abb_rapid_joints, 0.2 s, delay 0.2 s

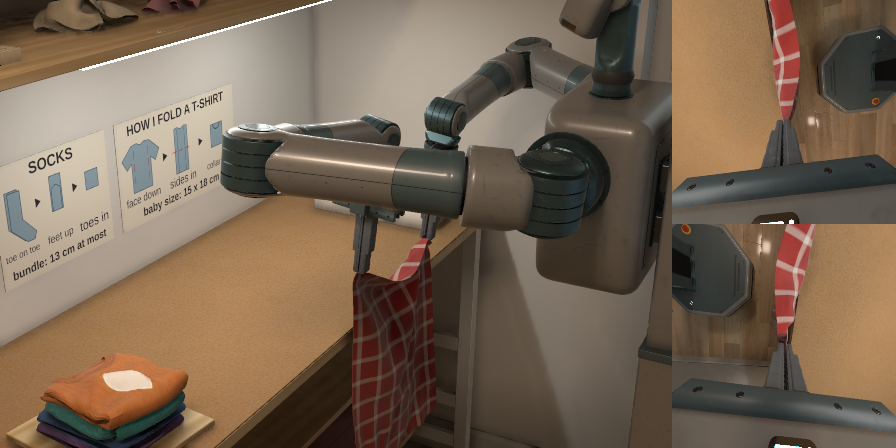R joints 93 50 -102 136 -103 81 -3, 461 -219 109, 11 1 -99, 99 -1 11, 3. L joints 95 24 -99 126 -97 83 11, 476 51 136, 11 -1 -99, -99 1 -11, 1. Torso joints 697. Base. Camera -311 1519 892, 46 -80 -37, -87 -50 -1
T_ROB_R: MoveAbsJ [92.9,50.2,-102.3,135.5,-102.8,80.9,-2.9], vmax, fine, tool0;
T_ROB_R: g_MoveTo 2.5;
T_ROB_L: MoveAbsJ [95.2,24.5,-99.0,125.6,-96.9,82.5,11.0], vmax, fine, tool0;
T_ROB_L: g_MoveTo 1.2;
Set_torso [696.7];
Set_base [0.0,0.0,0.0];

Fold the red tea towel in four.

T_ROB_R: MoveAbsJ [91.1,48.2,-104.4,127.6,-111.8,76.7,-6.4], vmax, fine, tool0;
T_ROB_R: g_MoveTo 0.0;
T_ROB_L: MoveAbsJ [92.4,24.1,-101.9,116.1,-107.0,79.3,3.9], vmax, fine, tool0;
T_ROB_L: g_MoveTo 0.5;
Set_base [0.1,0.0,0.0];
